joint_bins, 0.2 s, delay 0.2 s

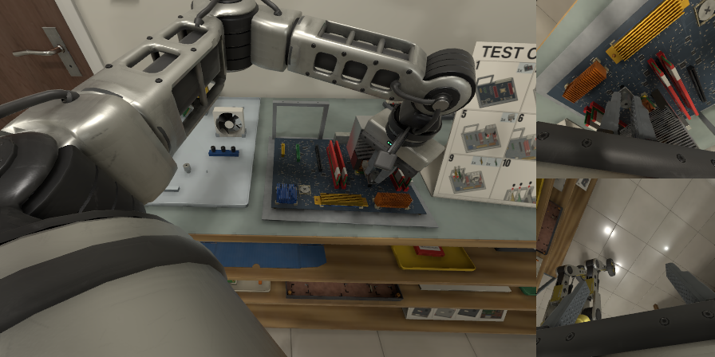R joints 150 -11 116 95 31 82 115, 333 -439 272, 0 0 -100, 0 -100 0, 110. L joints 102 32 -103 99 -95 86 -121, 486 147 61, 19 16 -97, 12 97 19, 16. Torso joints 356. Base. Head 46 45. Camera 96 59 373, 49 51 -70, 72 -69 0

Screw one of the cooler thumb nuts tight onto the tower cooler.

128 128 128 129 128 127 128 255 131 126 123 126 131 126 82 72 129 128 128 128 128 128
